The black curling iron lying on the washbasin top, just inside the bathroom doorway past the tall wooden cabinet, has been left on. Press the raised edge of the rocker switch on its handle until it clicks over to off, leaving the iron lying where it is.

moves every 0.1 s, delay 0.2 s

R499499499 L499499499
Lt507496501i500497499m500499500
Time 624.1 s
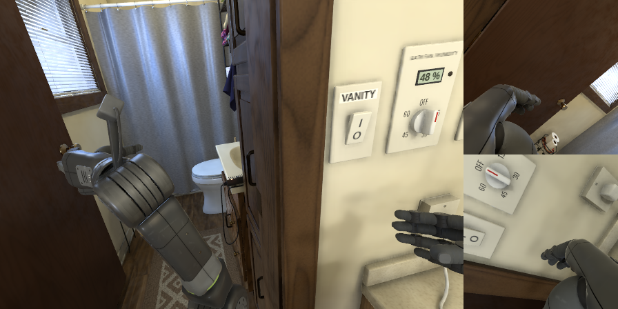C521 R551548295409504541539538584096t515488623i521606624m504606625r487607622l472604602e616527184 L432529347482510598598505517096t515512623i521394624m504394625r487393622l472396602e482602312

Lt537474501i501491496m500491499r500496499
Lt557443487i503475486m500478495r499487495l497496497
Lt549419467i505470479m500462483r497472485l494491493
Lt509414453i504473478m500465479r496470480l490484486
Lt485440465l491484485
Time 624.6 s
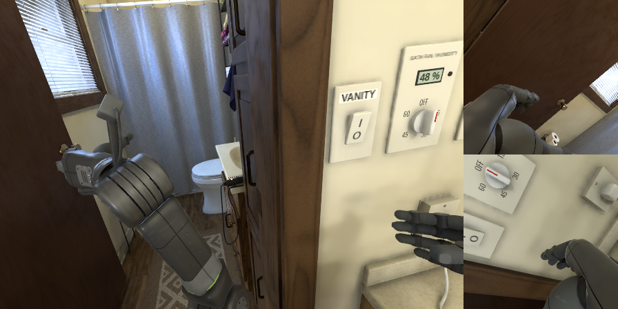C521 R551548295409504541539538584096t515488623i521606624m504606625r487607622l472604602e616527184 L432529347482510598598505517088t553487623i522384620m504383624r487388620l471395602e482602312

Lt480470482i501495495r498491492l495492492
Lt488491496i501498497m501500500l498498497
Lt495503506i502506505m501526518r500512510l499502501
Lt492511512i502516512m501583517r503561521l502526514
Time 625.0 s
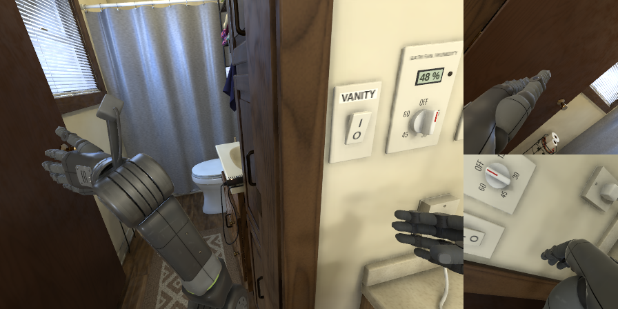C521 R551548295409504541539538584096t515488623i521606624m504606625r487607622l472604602e616527184 L432528347482510598598505517031t563401577i526361602m504348604r483358600l462380590e482602312

Lt485517515i503518513m501605475r506598492l511566504
Lt479517511i502519510m501575444r506585449l516576471
Lt482510505i501511504m501528451r503540440l511548450
Lt491506502i500506501l507513464
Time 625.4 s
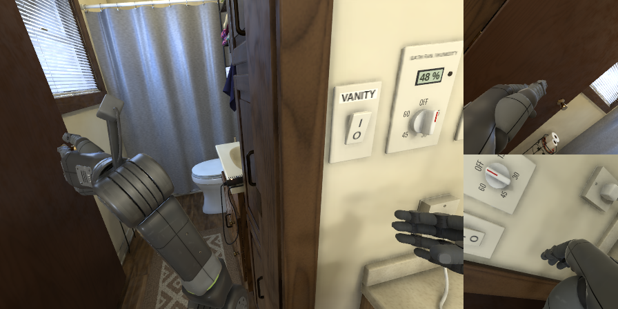C521 R551548295409504541539538584096t515488623i521606624m504606625r487607622l472604602e616527184 L432529347482510598598505517000t550409589i528379617m505433618r487422619l467415606e482602312

Li500503500m500500493
Lt500503501i500499499m500499494l501500497
L500502503500502501500t500502500e492505500
L501506509499504503500l500500498e480512501
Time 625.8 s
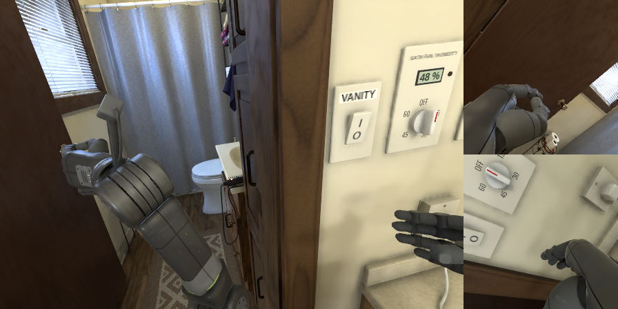C521 R551548295409504541539538584096t515488623i521606624m504606625r487607622l472604602e616527184 L432529347482510598598505517000t533420594i529392622m506461568r490462559l478463559e482602312

L503511517497507506500l500500498e467520501
L504514523496510508500e461523498
L506518528495513510500l500499498e466525492
L507520531495514511500e479524486
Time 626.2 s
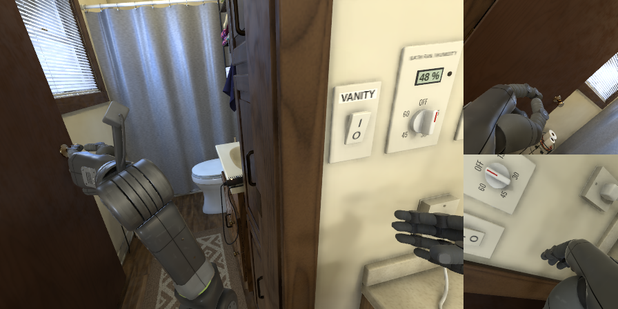C521 R551548295409504541539538584096t515488623i521606624m504606625r487607622l472604602e616527184 L433531351487511599599509512000t533422594i529390621m506460564r490462559l478463556e475606312

L509522533494515511500e487523483
L509522534494515511500e484520485
L509522534495515512500
L509522534495515512500
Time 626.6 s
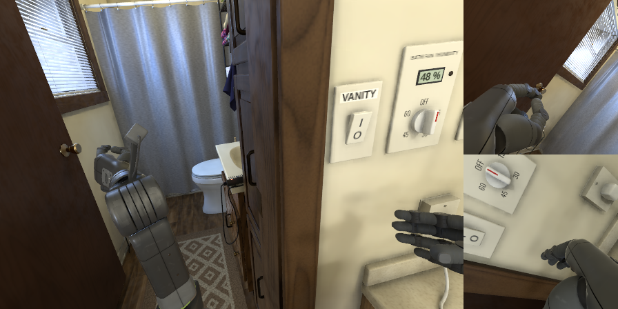C521 R551548295409504541539538584096t515488623i521606624m504606625r487607622l472604602e616527184 L437540363504518598597524492000t533422594i529390621m506460564r490462559l478462554e465616307

L510522534495515512500
L510522534494515512500
L511522533494515512500
L512522533495515512500e470503497
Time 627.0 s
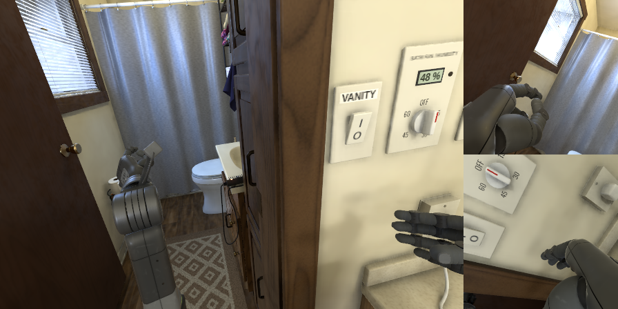C521 R551548295409504541539538584096t515488623i521606624m504606625r487607622l472604602e616527184 L442549377520527594587538470000t533422594i529390621m506460564r490462559l478462554e456622303

L512522533495515512500e469500498
L513523534495515512500e470496501
L513522533495515512500
L515523533495515512500
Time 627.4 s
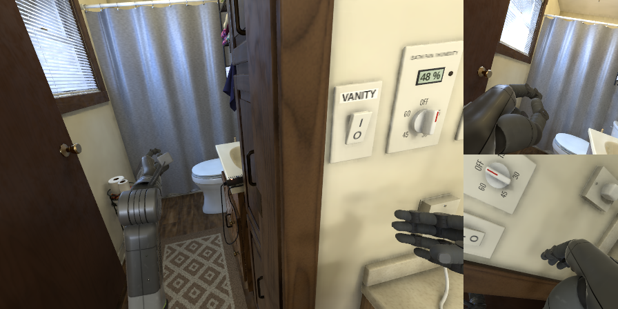C521 R551548295409504541539538584096t515488623i521606624m504606625r487607622l472604602e616527184 L447559391534539586571549450000t533422594i529390621m506460564r490462559l478462554e444623301

L516523532494515513500
L516523532494515512500
L516522531495515512500
L517523530495515512500
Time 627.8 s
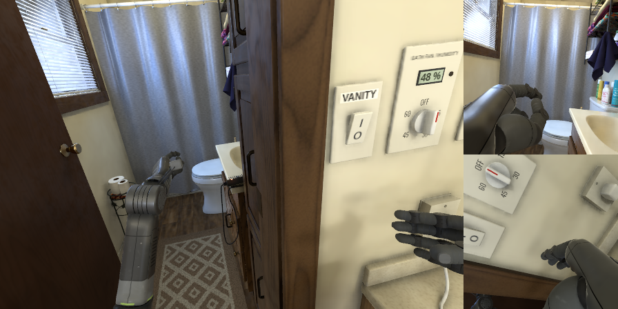C521 R551548295409504541539538584096t515488623i521606624m504606625r487607622l472604602e616527184 L454570404543552574550554433000t533422594i529390621m506460564r490462559l478462554e434620304

L519523530495515512500
L520523530495515512500
L520523529495515512500
L521524528495515513500
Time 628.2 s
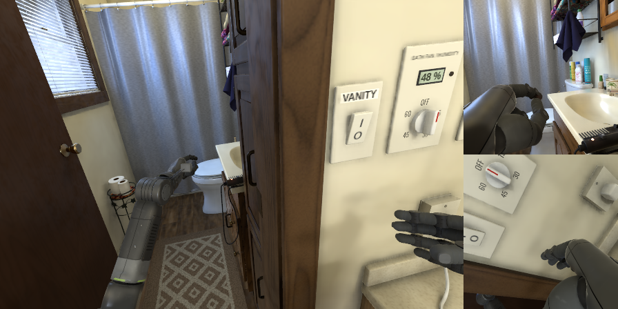C522 R551548295409504541539538584096t515488623i521606624m504606625r487607622l472604602e616527184 L461581417547565559525555420000t533422594i529390621m506460564r490462559l478462554e427611309

L521522525495514512500
L520519521496513510500
L517515516497510508500
L514511512498508507500
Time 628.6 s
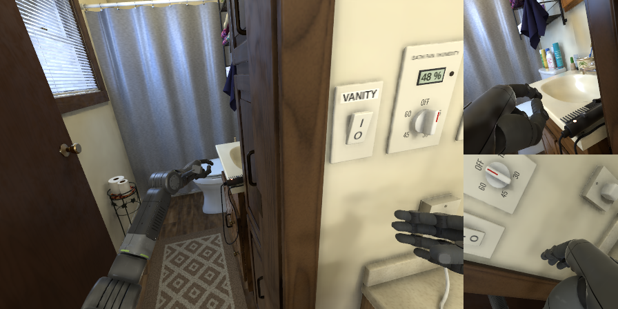C522 R551548295409504541539538584096t515488623i521606624m504606625r487607622l472604602e616527183 L469592428546577544499550413000t533422594i529390621m506460564r490462559l478462554e428600317

L510506507499505505500
hold
hold
L500497498500500500500
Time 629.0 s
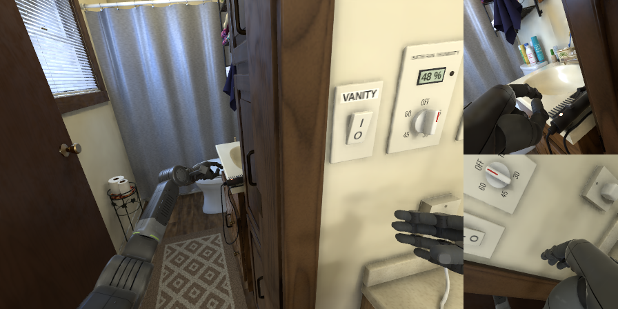C522 R550548295409504541539538584096t515488623i521606624m504606625r487607622l472604602e616527183 L475597433544583535484546413000t533422594i529390621m506460564r490462559l478462554e434593322

hold
hold
hold
hold
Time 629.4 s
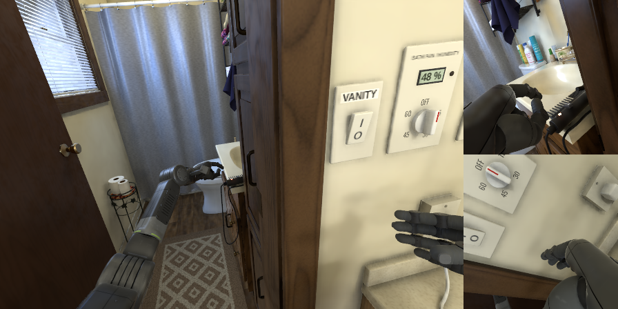C522 R550548295409504540539538584096t515488623i521606624m504606625r487607622l472604602e616527183 L475598433543583535484545412000t533422594i529390621m506460564r490462559l478462554e434593323

hold
L501497498
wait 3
L505500502
L510501505
L515503507
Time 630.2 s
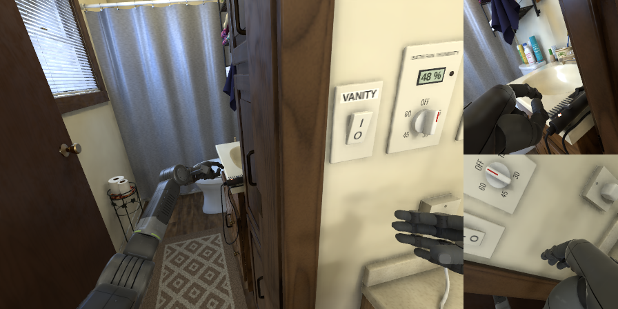C522 R551548295409504540539538584096t515488623i521606624m504606625r487607622l472604602e616527183 L475597433543583535484546412000t533422594i529390621m506460564r490462559l478462554e434593323

L517505508
L518506508
L518507507
L517509507
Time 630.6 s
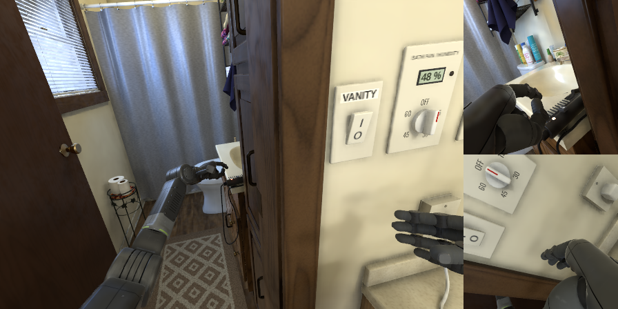C522 R551548295409504541539538584096t515488623i521606624m504606625r487607622l472604602e616527183 L480599436543583535483545412000t533422594i529390621m506460564r490462559l478462554e440590324

L516511506
L513514504
L510516502
L506513500
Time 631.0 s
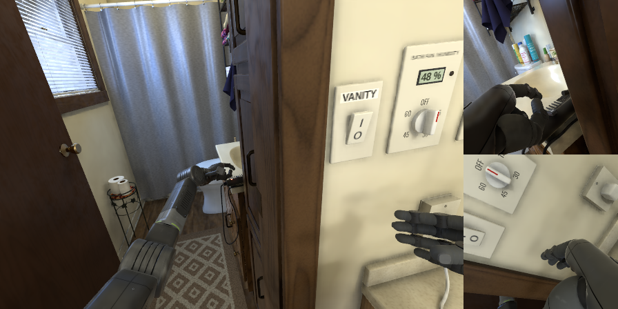C522 R550548295409504540539538584096t515488623i521606624m504606625r487607622l472604602e616527183 L487603439543583535483545412000t533422594i529390621m506460564r490462559l478462554e447587326

L503510498
L501509496
L502508495
L501506495
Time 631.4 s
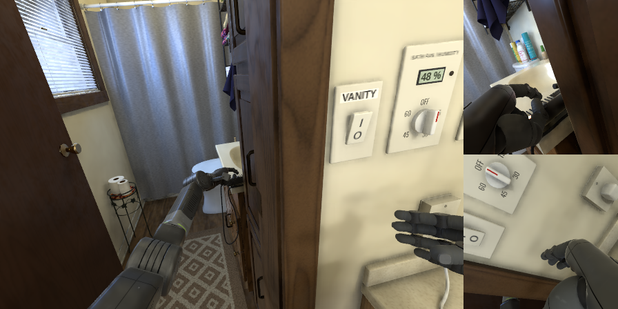C522 R550548295409504540539538584096t515488623i521606624m504606625r487607622l472604602e616527183 L490609440543583535483545412000t533422594i529390621m506460564r490462559l478462554e450587326

L501504495
L501503496
Li500502501
hold
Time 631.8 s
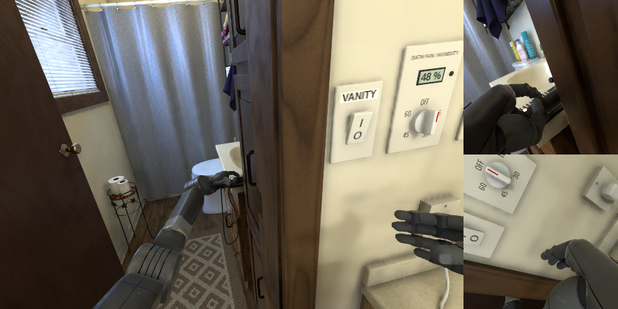C522 R550548295409504540539538584096t515488623i521606624m504606625r487607622l472604602e616527183 L491613439543583535484546413000t533422594i529389620m506460564r490462559l478462554e449590325

hold
Li500502501
hold
L500499498
Li499503501
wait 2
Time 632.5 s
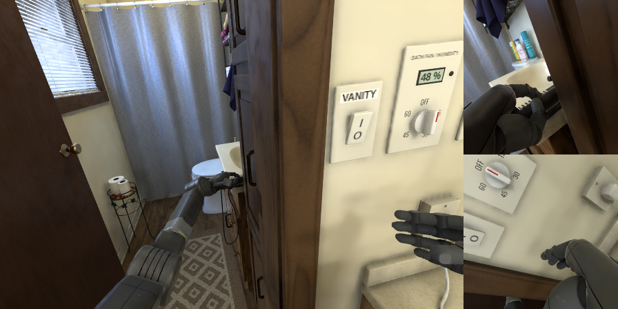C522 R550548295409504541539538584096t515488623i521606624m504606625r487607622l472604602e616527183 L491613438543583535484546413000t533422594i529389621m506460564r490462559l478462554e449591325

L498492497
L495484494i499503502
L489475489i500501501
L483470482i500499500
L476469475
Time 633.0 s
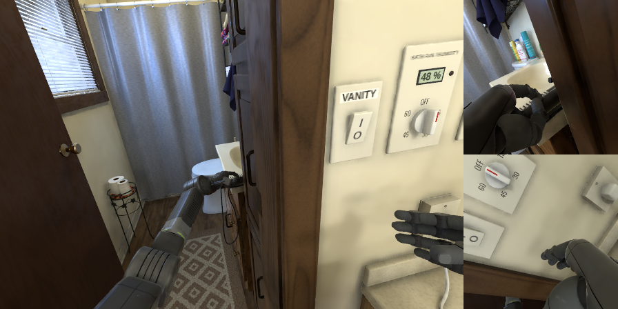C522 R550548295409504540539538584096t515488623i521606624m504606625r487607622l472604602e616527183 L490611437543583535484546413000t533422594i528392622m506460564r490462559l478462554e447592324

L469470469i500499499
L464473464
L464477463
L466482466
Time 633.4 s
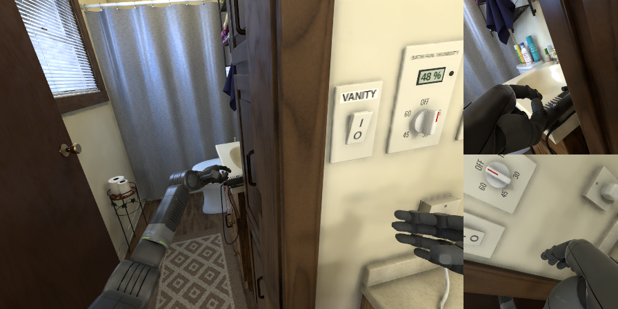C522 R550548295409504540539538584096t515488623i521606624m504606625r487607622l472604602e616527183 L481600429543583536484546413000t533422594i528391622m506460564r490462559l478462554e435598320

L470486470
L476490476
L482493481
L490495489
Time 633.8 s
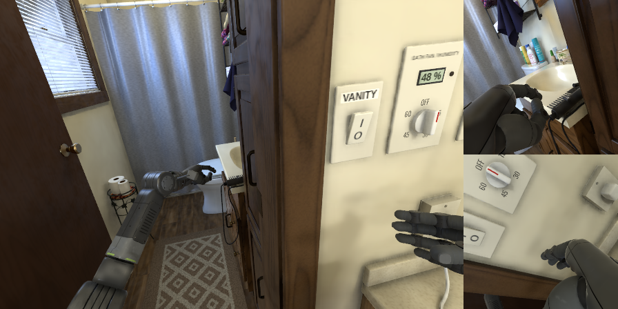C522 R551548295409504540539538584096t515488623i521606624m504606625r487607622l472604602e616527183 L467592415543583536484546413000t533422594i528391621m506460564r490462559l478462554e419601313

hold
hold
L500499499
hold
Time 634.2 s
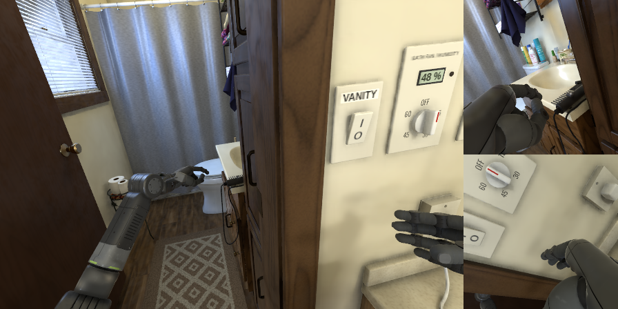C521 R551548295409504540539538584096t515488623i521606624m504606625r487607622l472604602e616527184 L462591411543583535484546413000t533422594i528391621m506460564r490462559l478462554e414602310

hold
hold
hold
hold
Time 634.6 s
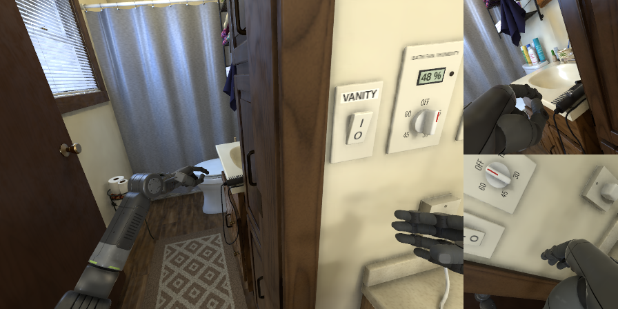C522 R551548295409504540539538584096t515488623i521606624m504606625r487607622l472604602e616527184 L462591411543583535484546412000t533422594i528391621m506460564r490462559l478462554e413602310

hold
hold
hold
hold
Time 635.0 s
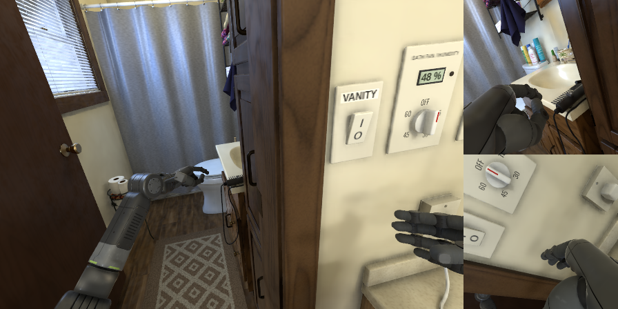C522 R551548295409504540539538584096t515488623i521606624m504606625r487607622l472604602e616527184 L462591411543583535484545412000t533422594i528391621m506460564r490462559l478462554e413602310

done
